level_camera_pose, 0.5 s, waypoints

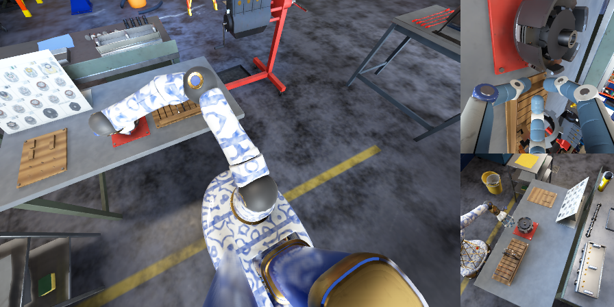R -462 554 465, -29 71 65, 7 -66 75, 19, tips 0 -18 146, 15 9 146, -15 9 146. Base. Camera 688, 0 88 47, 100 0 0
R385639366471571565507434575019t500500500i500500500m500500500 B500500500

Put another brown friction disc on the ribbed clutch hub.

R414634385480586547549467581020i499501500m501500500
